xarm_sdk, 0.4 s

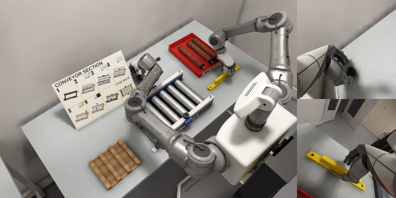R 468 -417 66, 0 0 -100, -100 -3 0, 37, tips 14 24 134, 25 77 136, 7 78 136, -11 78 131. L 814 -4 47, 0 0 -100, -100 -3 0, 47, tips 13 -19 134, 25 -82 135, 6 -82 135, -11 -83 131. Base. Camera -102 595 1303, 47 -34 -82, -62 -79 -3
right.set_servo_cartesian([468.2, -416.8, 66.1, -180.0, -0.1, -88.5])
right.set_gripper_position(301)
right.move_thumb(14.2, 24.3, 134.3)
right.move_index(24.9, 76.8, 135.6)
right.move_middle(7.0, 77.6, 135.5)
right.move_ring(-11.2, 77.7, 131.3)
left.set_servo_cartesian([814.1, -4.3, 46.6, 179.8, 0.0, -88.2])
left.set_gripper_position(387)
left.move_thumb(13.4, -18.9, 133.9)
left.move_index(25.3, -82.2, 135.1)
left.move_middle(6.0, -82.4, 135.1)
left.move_ring(-11.2, -83.0, 131.3)
base.move(0.0, 0.0, 0.0)

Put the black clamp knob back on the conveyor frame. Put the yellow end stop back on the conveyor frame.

right.set_servo_cartesian([468.2, -416.3, 36.5, -180.1, 0.0, -88.5])
right.move_thumb(14.1, 24.4, 134.3)
right.move_index(24.8, 76.3, 135.6)
right.move_middle(6.9, 77.0, 135.5)
right.move_ring(-11.2, 77.0, 131.1)
left.set_servo_cartesian([813.2, -4.1, 20.4, 180.2, 0.2, -88.2])
left.set_gripper_position(390)
left.move_thumb(13.2, -18.9, 133.9)
left.move_middle(6.0, -81.7, 135.1)
